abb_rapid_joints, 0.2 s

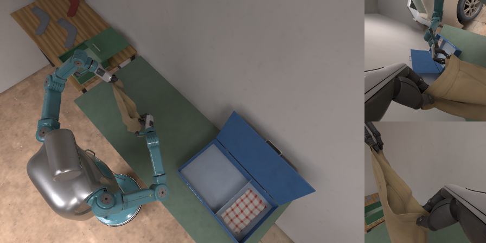R joints 57 28 -54 103 65 -43 52, 484 49 441, -15 78 -61, 92 34 20, 0, tips 15 37 125, 21 51 126, 5 50 125. L joints 95 54 -50 92 103 -85 -48, 491 254 632, 49 1 -87, -11 99 -5, 0, tips 15 -37 125, 22 -49 125, 4 -46 125. Torso joints 481. Base. Camera 186 -545 1827, 31 26 -91, 72 -69 4
T_ROB_R: MoveAbsJ [57.0,27.9,-54.3,103.0,65.4,-43.4,52.1], vmax, fine, tool0;
T_ROB_R: g_MoveTo 0.0;
T_ROB_R: Set_thumb [14.6,37.3,125.0];
T_ROB_R: Set_index [20.9,51.0,125.8];
T_ROB_R: Set_middle [5.2,50.2,125.2];
T_ROB_L: MoveAbsJ [95.5,53.5,-50.0,92.2,103.0,-85.0,-48.4], vmax, fine, tool0;
T_ROB_L: g_MoveTo 0.0;
T_ROB_L: Set_thumb [15.1,-37.5,125.1];
T_ROB_L: Set_index [22.2,-49.3,125.4];
T_ROB_L: Set_middle [4.1,-46.3,125.4];
Set_torso [480.6];
Set_base [0.0,0.0,0.0];

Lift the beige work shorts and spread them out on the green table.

T_ROB_R: MoveAbsJ [59.5,28.2,-54.3,105.5,60.0,-47.8,57.4], vmax, fine, tool0;
T_ROB_R: Set_thumb [19.4,71.2,109.1];
T_ROB_R: Set_index [18.9,28.2,114.8];
T_ROB_R: Set_middle [5.0,40.2,119.3];
T_ROB_L: MoveAbsJ [96.2,55.9,-52.2,94.6,100.9,-81.4,-40.7], vmax, fine, tool0;
T_ROB_L: Set_thumb [18.7,-71.7,108.3];
T_ROB_L: Set_index [18.1,-28.0,114.6];
T_ROB_L: Set_middle [5.2,-35.7,119.2];
Set_base [0.1,-0.1,0.0];
